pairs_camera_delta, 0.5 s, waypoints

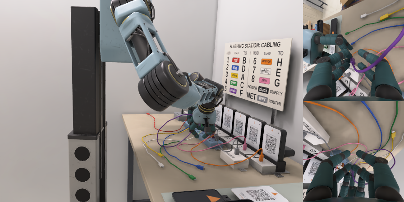R 192 121 1004, -2 70 71, -100 -4 1, 12, tips 19 -14 131, 19 14 131, -19 2 126, -19 -12 131. L 187 91 1042, -10 82 -57, -30 52 80, 20, tips 19 17 131, 19 -18 131, -19 -17 131, -19 18 131. Base. Camera 407, 3 -98 -18

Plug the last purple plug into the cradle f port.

R: position x=-1 y=+1 z=-1 rotation rx=-0.2 ry=-0.4 rz=+0.2 grip=+1 thumb thumb_x=+0 thumb_y=+0 thumb_z=+0 index index_x=+0 index_y=+0 index_z=+0 middle middle_x=+0 middle_y=-12 middle_z=-7 ring ring_x=+0 ring_y=+12 ring_z=-5 | L: position x=-7 y=+2 z=-4 rotation rx=-0.1 ry=-0.3 rz=+0.3 grip=-18 thumb thumb_x=+0 thumb_y=-10 thumb_z=+0 index index_x=+0 index_y=+9 index_z=+0 middle middle_x=+0 middle_y=+3 middle_z=+0 ring ring_x=+0 ring_y=-6 ring_z=+0 | base forward=+1 left=+0 turn_left=+0.1
